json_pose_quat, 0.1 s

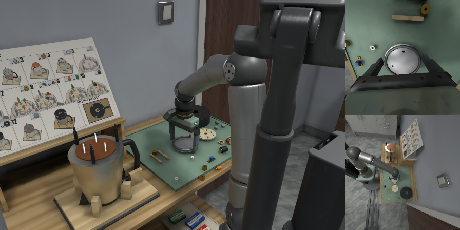R 446 -124 36, 1 1 -100, 99 16 1, 110. Base. Camera -241 482 620, 70 -56 -45, -63 -78 0
{"arm": {"position": [0.446, -0.124, 0.036], "rotation": [0.000, 0.648, 0.762, 0.005], "gripper": 0.110}, "base": [0.000, 0.000, 0.000]}

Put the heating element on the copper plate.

{"arm": {"position": [0.448, -0.132, 0.033]}}
